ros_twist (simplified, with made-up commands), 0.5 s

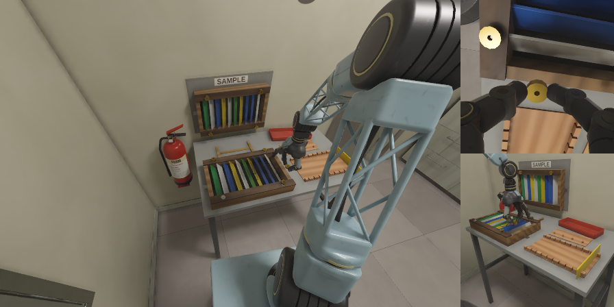R 568 -201 124, 2 1 -100, 98 22 2, 21, tips 0 -24 175, 30 95 176, 0 20 178, -30 95 176. Base. Camera 21 191 796, 71 -10 -70, -15 -99 0

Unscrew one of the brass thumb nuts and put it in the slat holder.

twist: {linear: {x: 0.056, y: -0.187, z: -0.002}, angular: {x: 0.00, y: -0.01, z: -1.92}}
gripper: {position: 0.006}
thumb: {thumb_x: 0.000, thumb_y: 0.000, thumb_z: 0.000}
index: {index_x: 0.000, index_y: 0.000, index_z: 0.000}
middle: {middle_x: 0.000, middle_y: 0.000, middle_z: 0.000}
ring: {ring_x: 0.000, ring_y: 0.000, ring_z: 0.000}
cmd_vel: {linear: {x: 0.000, y: 0.000}, angular: {z: 0.000}}
